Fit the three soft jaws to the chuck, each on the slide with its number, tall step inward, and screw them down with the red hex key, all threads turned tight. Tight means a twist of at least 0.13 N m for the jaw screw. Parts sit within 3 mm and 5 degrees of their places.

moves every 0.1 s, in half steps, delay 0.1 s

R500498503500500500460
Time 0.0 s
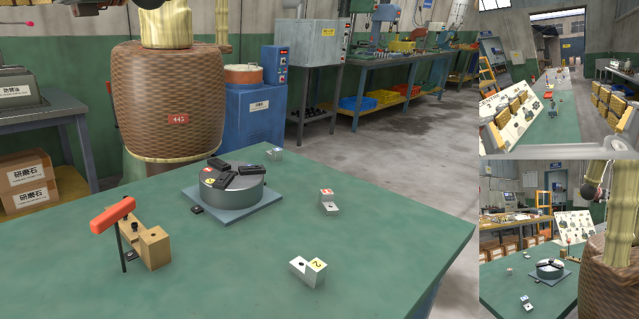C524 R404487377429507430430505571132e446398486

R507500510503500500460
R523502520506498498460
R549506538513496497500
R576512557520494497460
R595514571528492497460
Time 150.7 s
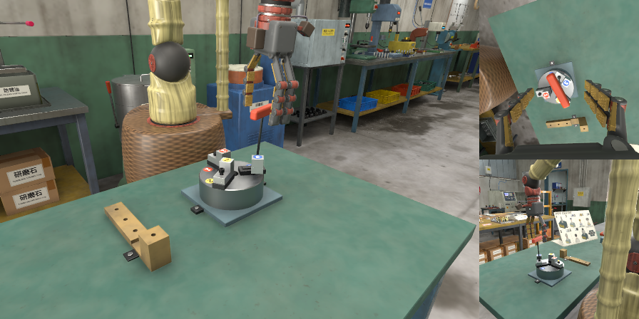C524 R513541412494600505541507409110e461428485

R498496501494602505500
R498498501494602505500
R498498501494590505500
R497496502495568504500
R497496502497544502500
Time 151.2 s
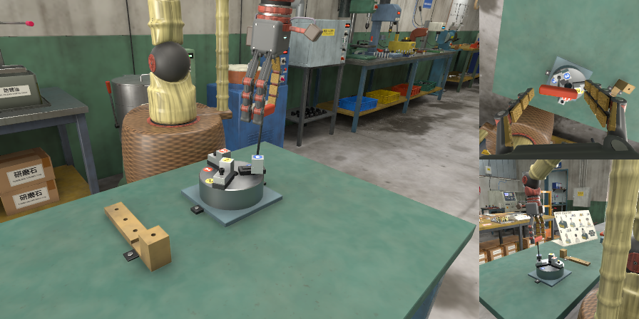C524 R513541412494600505454502411110e461428486

hold
hold
hold
R498496501498500501486
R498496504497500500460
R498496504497498500500
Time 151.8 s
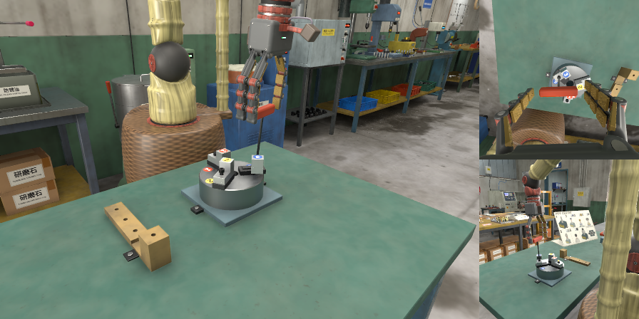C524 R513541412494600505442500419110e461428486

hold
hold
R498498501
hold
hold
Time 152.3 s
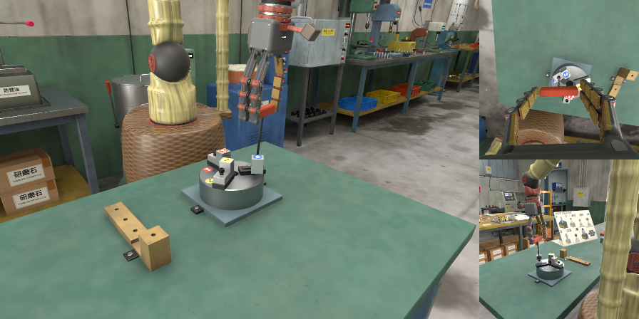C524 R513541413494600504443499418088e461427486

hold
hold
hold
hold
hold
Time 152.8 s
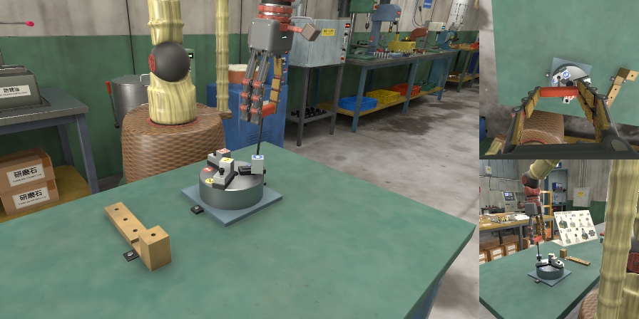C524 R513541413494600504443499418079e461427486

R494498505496500495500
R489498508493500490500
R486498508493500490500
R489498506495498494500
R494498502499484498500
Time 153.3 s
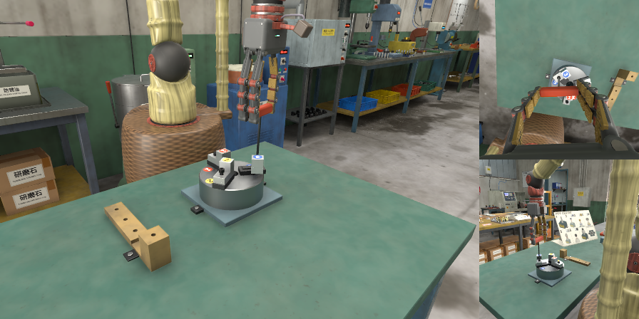C524 R511541414499600499443499418079e457426491

R497498502500470500500
R497498502500464500500
R497498502500460500500
R497498502500456500500
R498498501500454500500
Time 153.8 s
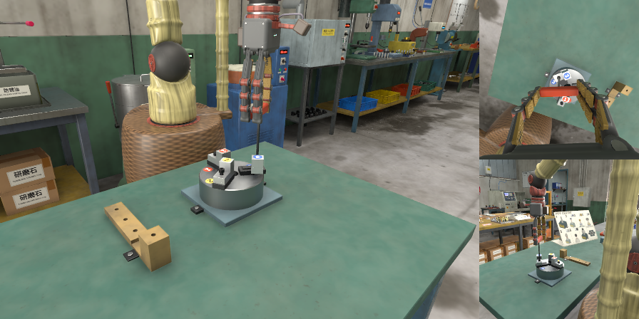C524 R511541414501600498464499407079e456426492

R498498501500452500500
R498498501500450500500
R497498502500448500500
R497498502500446500500
R497498502500444500500
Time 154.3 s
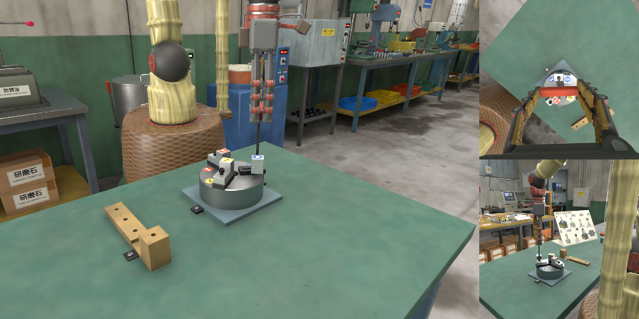C524 R511541414501600498507498400079e456426492

R497498502498440501500
R497498502498436501500
R498498501500434500500
R497498500501430502500
R497498502498426501500
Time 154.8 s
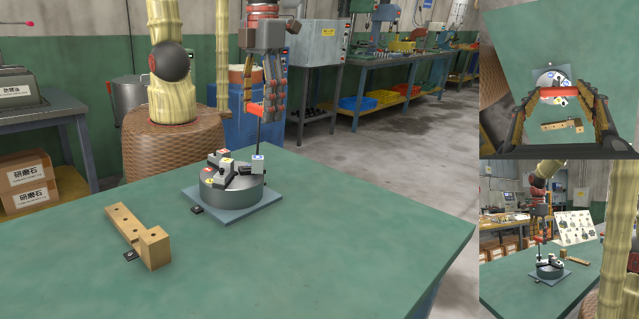C524 R511541414502600498560498420079e456426492

R497498502498424501500
R497498502500424500500
R496498501500432500500
R496498501500444500500
R497498500498468501500
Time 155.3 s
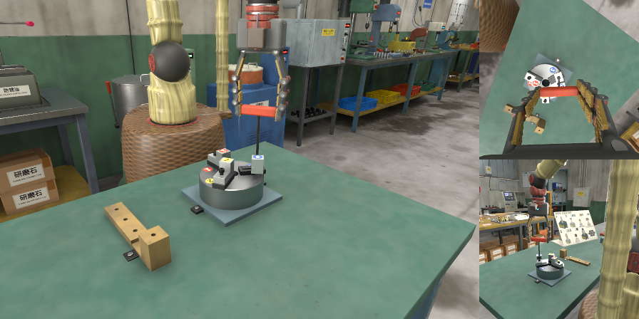C524 R511541414502600499597498476079e456426492

R498498501
hold
R496498501500500500500
hold
hold
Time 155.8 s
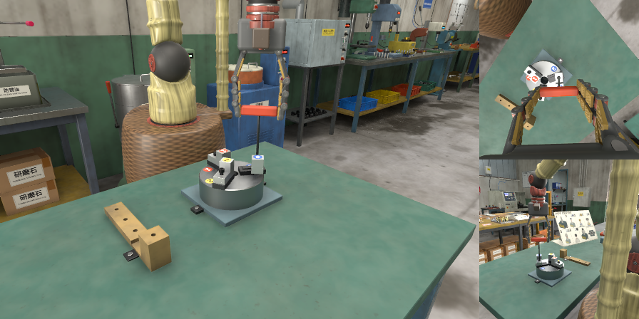C524 R511541414502600499599498490079e456426492

R497498502498478501500
R498498501498450501500
R498498501498422501500
R497498500500402500500
R496498501500392500500
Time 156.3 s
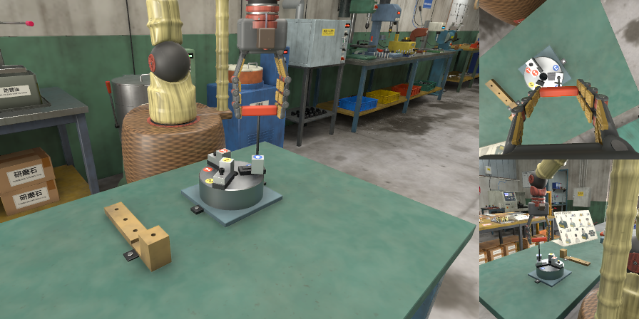C524 R511541414502600499597499525079e456426492

R496498501498390501500
R498498501498390501500
R498498501498390501500
R497498500498390501500
R496498501500390500500
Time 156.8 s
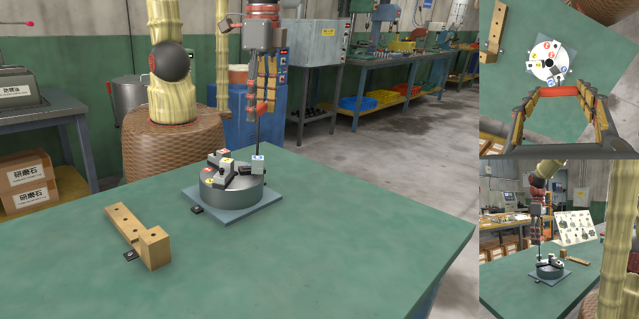C524 R511541414501600500529500596079e456426491

R497498500500390500500
R498498501498390501500
R497498502497390500500
R497498502497390500500
R498498501500390500500
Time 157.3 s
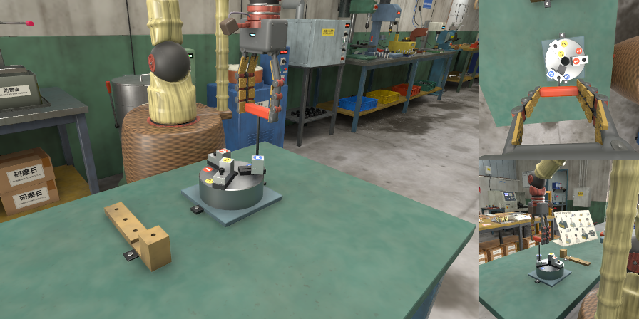C524 R511541414501600500431500573079e456426491

R498498501500394500500
R498498501500414500500
R497498502497438500500
R497498502499466498500
R497498502500490500500
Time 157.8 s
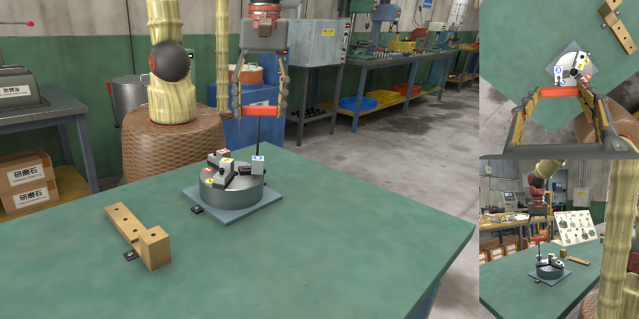C524 R511540414500600499400500495079e456426491

hold
hold
R498490501500508500500
R498482501500514500500
R500482500500512500500
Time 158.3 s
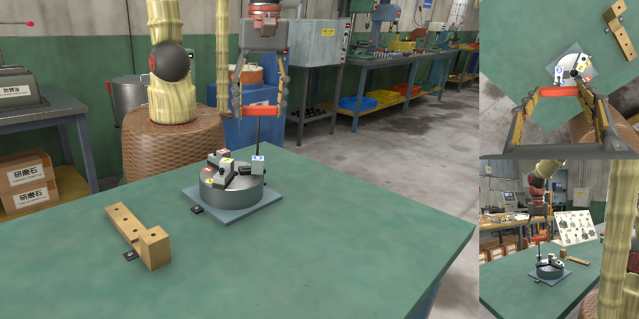C524 R511540414500600499400500493079e456426491

R506490498500506500500
R518498491500504500500
R528502481499504498500
R521514474499506498500
R504522472
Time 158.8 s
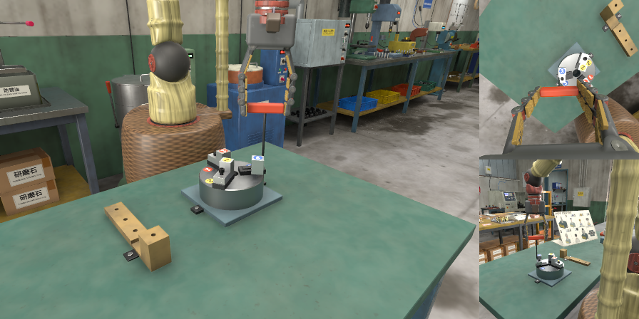C524 R515539412500600499400500500079e459426489

R490518477500504500500
R486506485499508498500
R484498492499526498500
R480496497500546500500
R479496499500562500500
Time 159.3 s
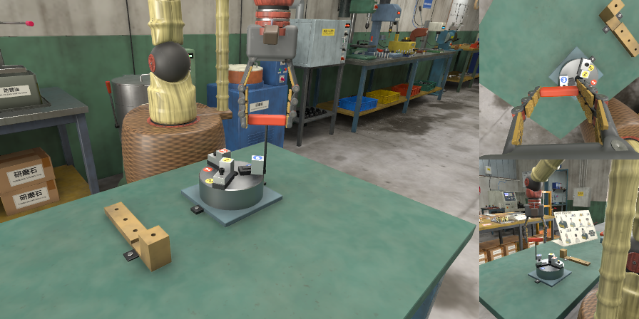C524 R514543406501600499401501511079e461428484

R476498498500570500500
R476496501501572502500
R476496505501572502500
R479496509498568501500
R480496510498564501500
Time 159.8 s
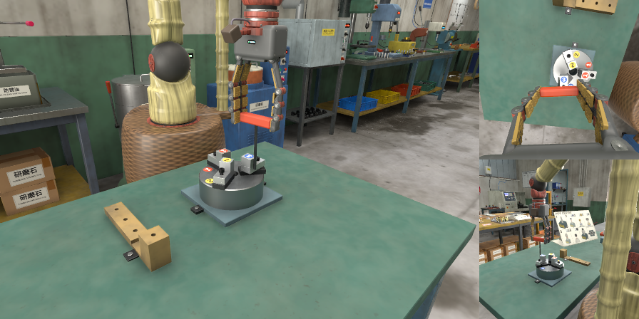C524 R509543406500600500427500569079e459427485

R483496511500556500500
R486496508502548499500e495506504
R490496507500538500500
R490496507500528500500
R494494505500520500500
